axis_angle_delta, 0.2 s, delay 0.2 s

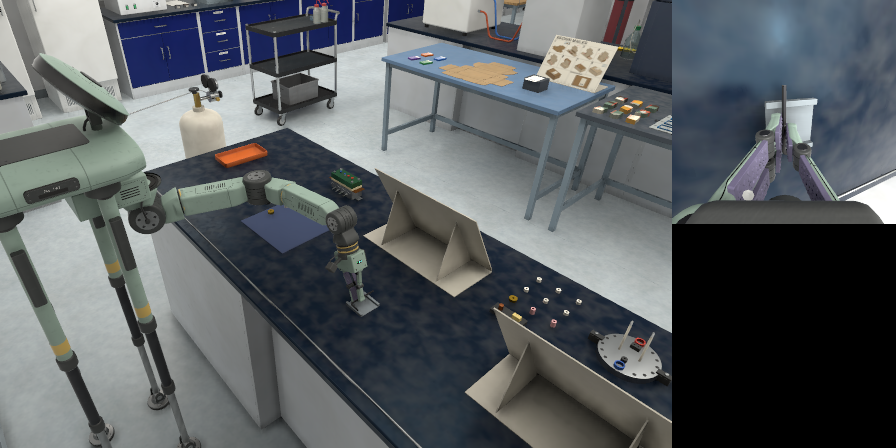R 617 -583 26, 0 -35 -94, 0 -94 35, 4. Base. Camera -125 -1384 1027, 52 64 -56, 77 -63 0

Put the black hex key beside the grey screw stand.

position: 0.1 1.4 3.6; rotation: 0.03 -0.03 1.00 7.5; gripper: 0.0
base: 0.0 0.0 0.0
